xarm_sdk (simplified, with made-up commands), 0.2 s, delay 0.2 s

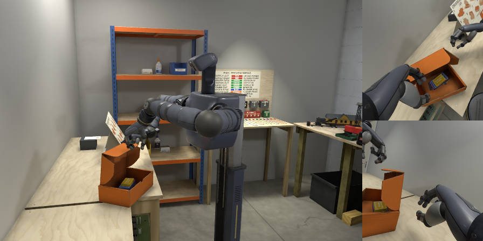R 422 -224 141, 50 54 -68, 77 8 63, 14, tips 16 32 123, 23 61 124, 6 62 124, -10 40 65, -21 39 59. L 448 57 247, -14 -9 -99, -76 65 5, 32, tips 15 -24 124, 24 -71 125, 6 -70 125, -10 -40 66, -21 -39 60. Base. Camera 768 1199 607, -42 -89 -20, -91 42 1
right.set_servo_cartesian([422.2, -224.3, 141.4, 137.0, -22.4, 115.1])
right.set_gripper_position(124)
right.move_thumb(15.7, 32.4, 122.8)
right.move_index(23.4, 61.2, 124.1)
right.move_middle(6.1, 61.6, 123.5)
right.move_ring(-9.8, 40.2, 64.9)
right.move_little(-21.2, 38.8, 58.6)
left.set_servo_cartesian([447.7, 56.5, 247.2, 177.0, -9.0, -130.0])
left.set_gripper_position(283)
left.move_thumb(15.0, -23.8, 124.1)
left.move_index(24.0, -71.0, 124.9)
left.move_middle(6.3, -70.4, 124.9)
left.move_ring(-9.8, -40.2, 66.2)
left.move_little(-21.3, -39.4, 60.0)
base.move(0.0, 0.0, 0.0)

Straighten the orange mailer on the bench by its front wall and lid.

right.set_servo_cartesian([393.7, -215.2, 218.5, 113.1, -2.2, 121.0])
right.set_gripper_position(191)
right.move_thumb(14.7, 27.9, 124.7)
right.move_index(23.3, 64.8, 125.9)
right.move_middle(5.9, 65.1, 125.3)
right.move_ring(-9.8, 40.2, 65.9)
right.move_little(-21.2, 38.9, 59.5)
left.set_servo_cartesian([457.2, 82.7, 145.9, 179.3, -2.2, -133.6])
left.set_gripper_position(303)
left.move_thumb(15.0, -22.4, 124.2)
left.move_index(24.1, -71.8, 124.9)
left.move_middle(6.3, -71.0, 125.1)
left.move_ring(-9.9, -39.6, 65.7)
left.move_little(-21.1, -39.4, 60.2)
base.move(-0.2, 0.0, 0.0)
